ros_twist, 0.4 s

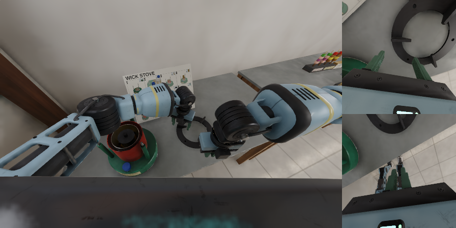R 295 -142 202, 2 1 -100, 6 -100 -1, 12. L 496 -53 88, -1 1 -100, -39 -92 0, 76. Base. Camera 137 0 618, 64 0 -77, 1 -100 0

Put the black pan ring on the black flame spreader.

right_twist: {linear: {x: 0.000, y: 0.000, z: 0.000}, angular: {x: 0.00, y: 0.00, z: 0.00}}
right_gripper: {position: 0.012}
left_twist: {linear: {x: 0.078, y: -0.017, z: -0.043}, angular: {x: 0.00, y: 0.00, z: 0.48}}
left_gripper: {position: 0.076}
cmd_vel: {linear: {x: 0.000, y: 0.000}, angular: {z: 0.000}}
